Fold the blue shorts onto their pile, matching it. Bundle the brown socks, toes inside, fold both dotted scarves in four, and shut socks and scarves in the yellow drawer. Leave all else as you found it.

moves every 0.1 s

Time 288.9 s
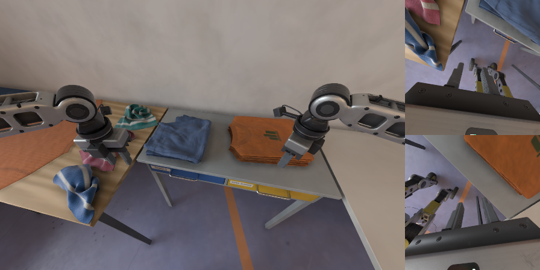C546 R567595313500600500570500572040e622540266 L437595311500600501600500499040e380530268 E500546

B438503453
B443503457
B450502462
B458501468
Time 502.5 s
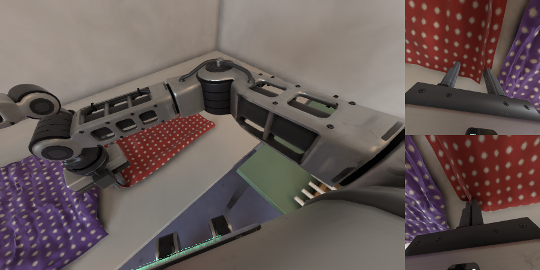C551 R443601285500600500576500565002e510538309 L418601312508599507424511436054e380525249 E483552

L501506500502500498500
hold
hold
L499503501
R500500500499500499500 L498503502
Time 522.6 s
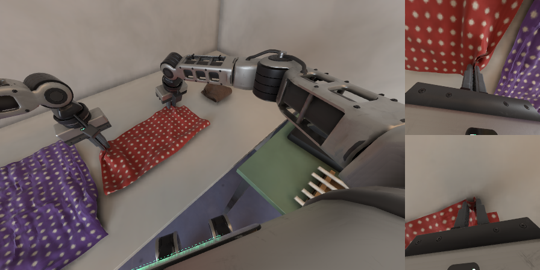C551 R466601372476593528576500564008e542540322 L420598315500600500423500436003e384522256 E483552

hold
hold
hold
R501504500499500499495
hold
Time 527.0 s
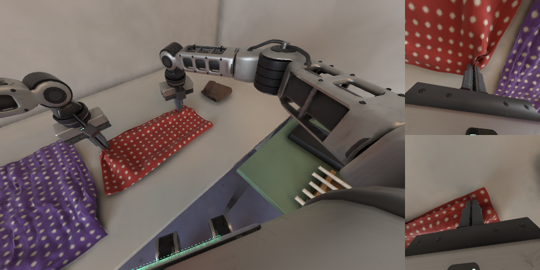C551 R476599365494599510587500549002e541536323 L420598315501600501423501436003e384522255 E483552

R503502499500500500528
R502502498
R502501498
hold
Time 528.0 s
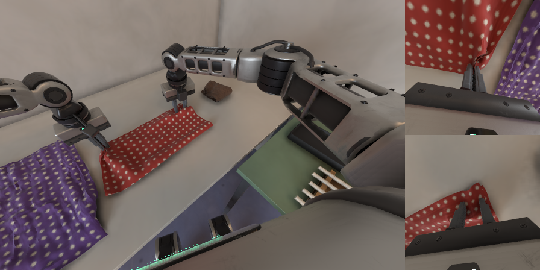C551 R478599364494599510587500548030e543537323 L420598315500600500423500436003e384522255 E483552

R500485500500499500504
R500478500500497500500
R500475500500496500500
R499478496500496499500
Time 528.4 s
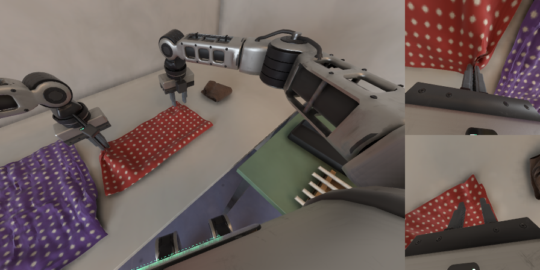C551 R478591364494599510586500552034e544533324 L420598315500600500423500436003e384522255 E483552

R497484490499496499500
R493489481498496499500
R491490474498497499504e501491500
R488491466499497499500
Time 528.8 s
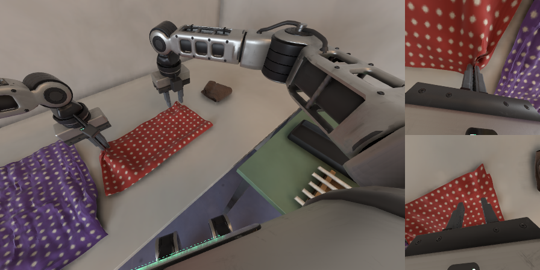C551 R474585355495600508582500557038e544530324 L420598315500600500423500436003e384522255 E483552

R486492461499497499500
R484494457498497499500
R483494455498496499500
R482496454499496499500
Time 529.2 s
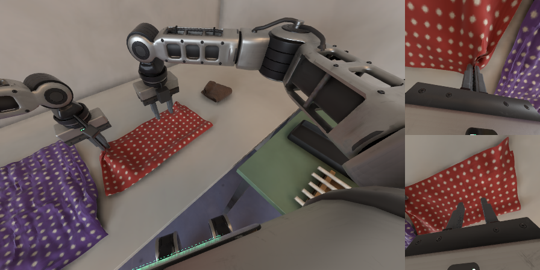C551 R468582336496600506579499561038e542528323 L420598315500600500423500436003e384522255 E483552

R481497455499497499504
R482498458498497499500
R483499461498497499500e481498496
R483501464498498499500e480497495
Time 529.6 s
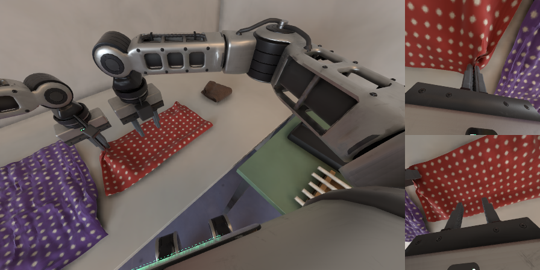C551 R460582318498600504577499564042e534528322 L420598315500600500423500436003e384522255 E483552

R482502467
R482505467
R483507467499500499500
R483509468498500499500
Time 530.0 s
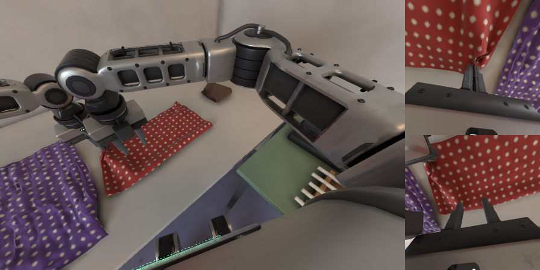C551 R453584305499600503576499565042e525529318 L420598315500600500423500436003e384522256 E483552

R482511469
R481513469499500499500
R481514470499500499500
R483513473
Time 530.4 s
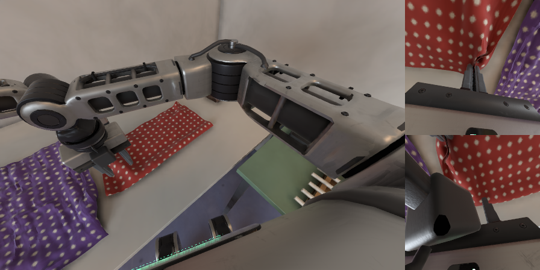C551 R445589292500600501576499565042e514532313 L420598315500600500423500436003e384522256 E483552

R485512478499500500500
R489509484
R493507489
R496503495
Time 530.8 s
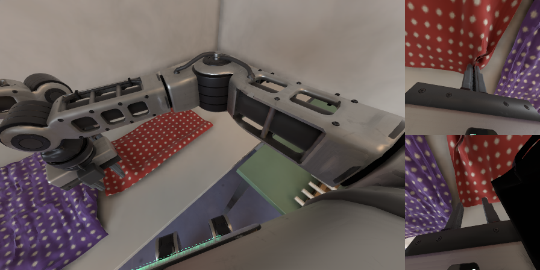C551 R440593284500600500576500565042e508535308 L420598315500600500423500436003e384522256 E483552

hold
R500500500
hold
hold
R500502500
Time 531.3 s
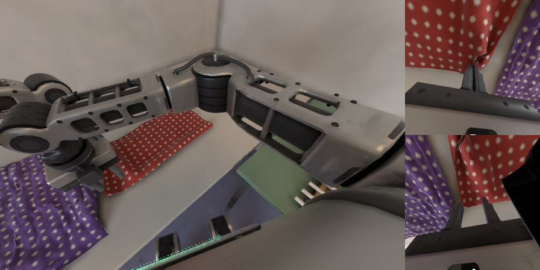C551 R440594284500600500576500565042e508535308 L420598315500600500423500436003e384522255 E483552

R500504499500500500497
R500507497500500499500
R500510496e498501498
R500513497
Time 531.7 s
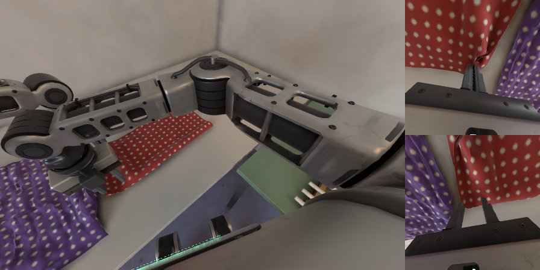C551 R440596283501600500576499565039e507536307 L420598315500600500423500436003e384522256 E483552

R500513498
R500512499
R500511499500500500497
R500508500
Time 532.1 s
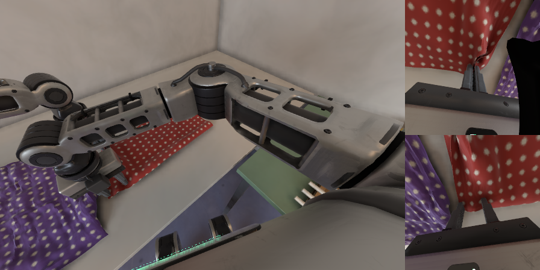C551 R440602282501600500576499564036e507538307 L420598315500600500423500436003e384522255 E483552

R500506500
hold
hold
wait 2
R501504501501500499493
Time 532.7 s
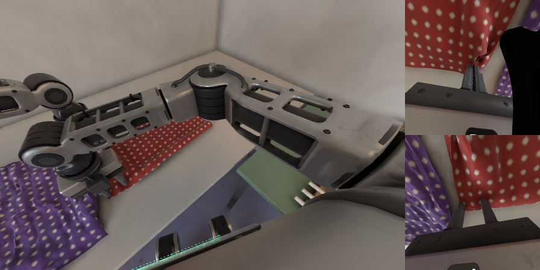C551 R440602283500600500576500565036e507539307 L419598315500600500423500436003e384522256 E483552

hold
hold
R501504501500500499500
R501504501500500499494
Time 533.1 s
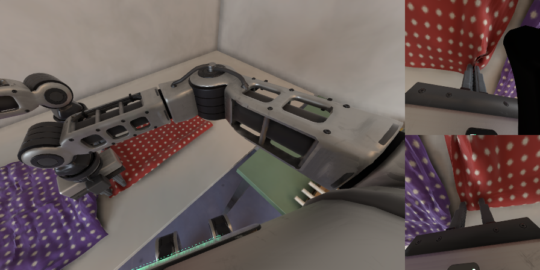C551 R440602283501600500576499565029e507539307 L420598315500600500423500436003e384522256 E483552

hold
hold
hold
R502504501500500499493
hold
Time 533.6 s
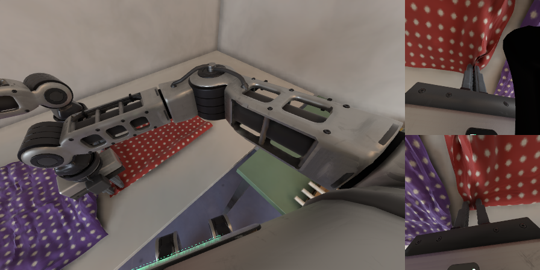C551 R440602282501600500576500565017e507539307 L420598315500600500423500436003e384522256 E483552

hold
hold
R502504501500500499494
hold
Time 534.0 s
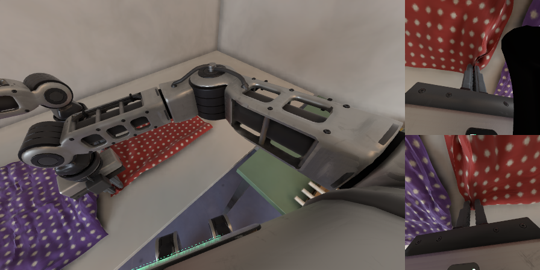C551 R440602282500600500576500565012e507539307 L420598315500600500423500436003e384522256 E483552

hold
hold
R502504502501500499496
hold
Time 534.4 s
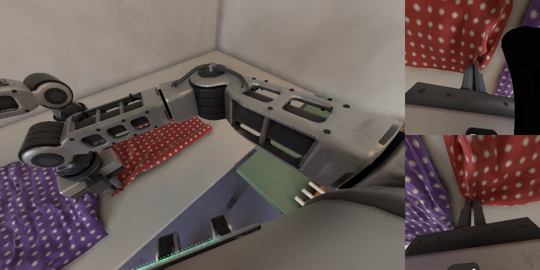C551 R440602283501600500576499565008e507539307 L420598315500600500423500436003e384522256 E483552

hold
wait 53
R503500502 L500497501
R504494503 L501494502
R504486504500501500500 L503489502
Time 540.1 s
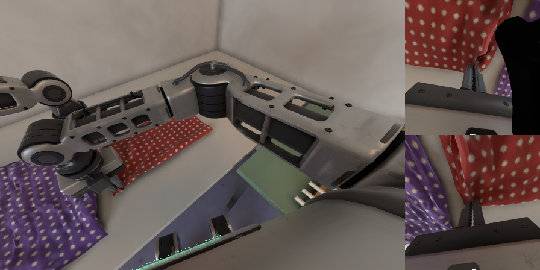C551 R441600283501600500576499565006e507538307 L420596315500600500423500436003e384522255 E483552

R505479505500501501495 L504485503
R507475507 L505483504501500501500
R508475507500500501500 L506482506
R509476508501500501500 L508481506
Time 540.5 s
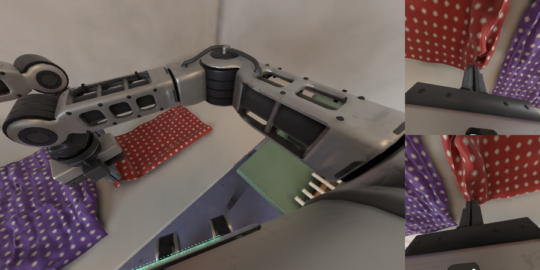C551 R444590286499600501577500564002e511534311 L422589317499600501424500436003e385519257 E483552

R509477509 L508481507
R510478510e511484508 L509482508501500501500
R512479511501500501500e514484508 L510481510
R514479512e516488509 L512481511501500501500
